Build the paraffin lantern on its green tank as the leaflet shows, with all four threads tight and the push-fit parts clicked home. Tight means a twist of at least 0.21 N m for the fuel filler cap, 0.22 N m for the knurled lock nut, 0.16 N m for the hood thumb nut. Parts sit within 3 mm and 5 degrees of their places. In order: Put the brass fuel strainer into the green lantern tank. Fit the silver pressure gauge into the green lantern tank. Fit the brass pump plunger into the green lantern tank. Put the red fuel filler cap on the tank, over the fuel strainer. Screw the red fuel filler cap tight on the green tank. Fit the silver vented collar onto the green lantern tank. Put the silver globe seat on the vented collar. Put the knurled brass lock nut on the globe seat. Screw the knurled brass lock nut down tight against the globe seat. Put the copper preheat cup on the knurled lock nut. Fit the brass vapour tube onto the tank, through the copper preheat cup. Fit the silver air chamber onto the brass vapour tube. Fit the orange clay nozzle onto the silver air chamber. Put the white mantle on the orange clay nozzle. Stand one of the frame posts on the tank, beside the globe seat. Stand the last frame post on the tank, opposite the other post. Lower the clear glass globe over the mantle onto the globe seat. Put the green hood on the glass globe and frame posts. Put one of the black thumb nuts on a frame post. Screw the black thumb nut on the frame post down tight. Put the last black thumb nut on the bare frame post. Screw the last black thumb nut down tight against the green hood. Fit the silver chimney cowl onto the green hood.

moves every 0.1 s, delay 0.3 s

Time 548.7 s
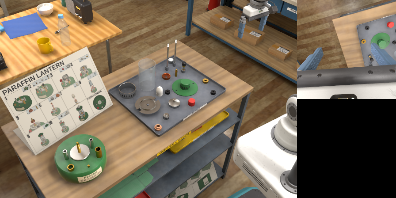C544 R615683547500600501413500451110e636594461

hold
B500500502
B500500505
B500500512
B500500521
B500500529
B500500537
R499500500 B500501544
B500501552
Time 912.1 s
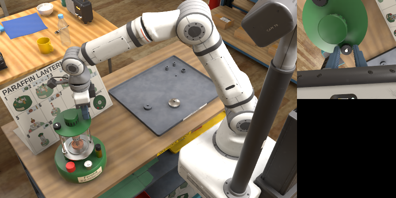C544 R447699441500600500480500598030e533606437

R500499500500448500500
R500499500499446500500
R501499500499445500500
R500500500500445500500
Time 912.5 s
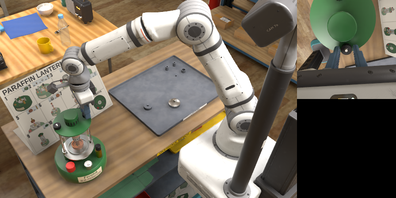C544 R447699441500600500436500577030e533606437

R500500500500445500500
R500500500500445500500
R500500500499446500500
R500500500499446500500
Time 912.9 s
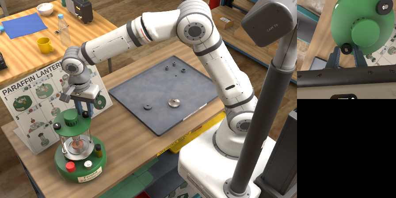C544 R447699441500600500400500508030e533606437

R500500500500445500500
R500500500500445500500
R501499500500445500500
R500500500500446500500
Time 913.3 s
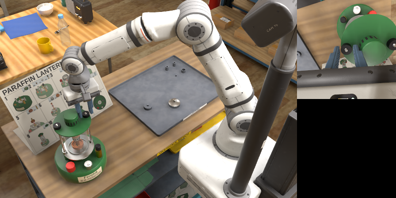C544 R447699442500600500424500435030e533606437

R500500500500446500500
R500500500500445500500
R500499500499445500500
R500499500499445500500
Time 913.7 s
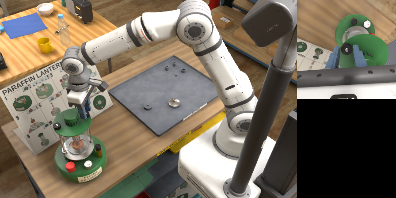C544 R447699442500600500493500400030e533606437

R500500500500446500500
R500500500500446500500
R501500500500445500500
R500500500500445500500
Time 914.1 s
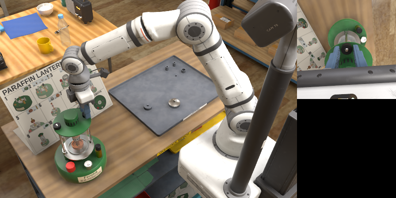C544 R447699442500600500566500425030e533606437

R500500500500445500500
R500500500499445500500
R501500500499446500500
R500500500500446500500
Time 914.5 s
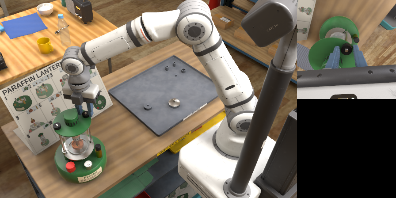C544 R447699442500600500600500495030e533606437

R500499500500445501500
R500500500499449500500
R501500500500467500500
R500500500
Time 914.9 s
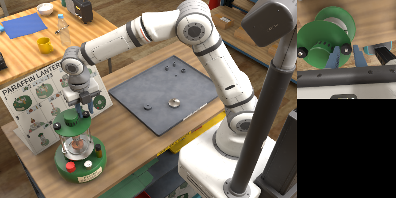C544 R447699441500600500574500567030e533606437

hold
R500499500500500500470
hold
hold
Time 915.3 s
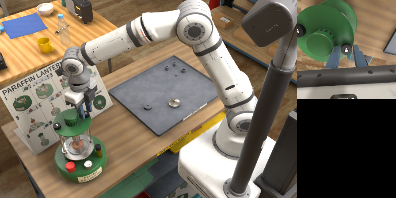C544 R447699442500600501551500586030e533606437

hold
hold
hold
R500500500500521500500
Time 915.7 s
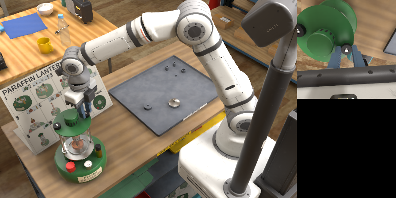C544 R447699441500600501551500586024e533606437

R500500500500542500500
R500500500500552500500
R500500500500552500500
R500500500500552500500
R500500500500552500500
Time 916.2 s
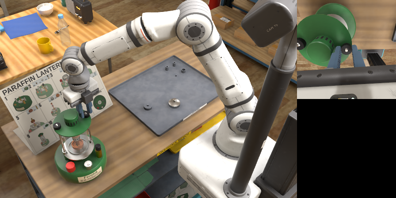C544 R447699441500600500590500544024e533606437

R500500500501552500500
R500500500501552500500
R500500500501552500500
R500500500500552500500
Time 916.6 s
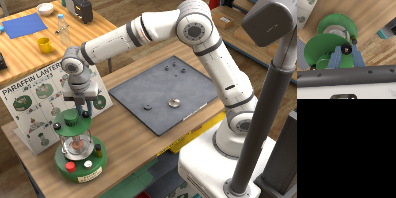C544 R447699441500600500598500480024e533606437

R500500500500552500500
R500500500500552500500
R500500500500552500500
R500500500501552500500
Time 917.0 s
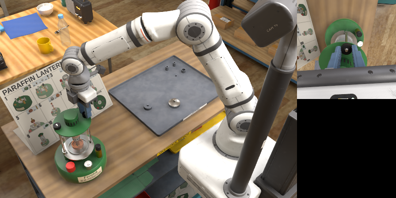C544 R447699441500600500558500418024e533606437

R500500500501552500500
R500500500501552500500
R500500500500553500500
R500500500500551500500
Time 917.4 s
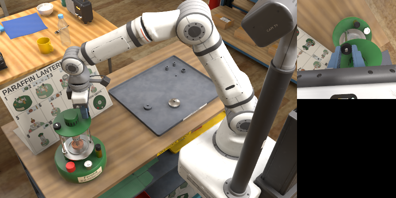C544 R447699441500600500486500401024e533606437

R500500500500543500500
R500500500500535500500
R500500500500531500500
R500500500500494500500
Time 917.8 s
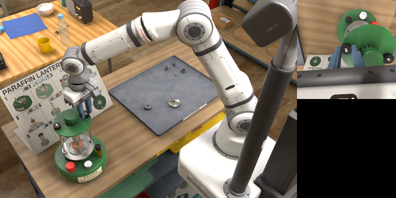C544 R447699441500600500426500433022e533606437

hold
hold
hold
R500500500500499500500
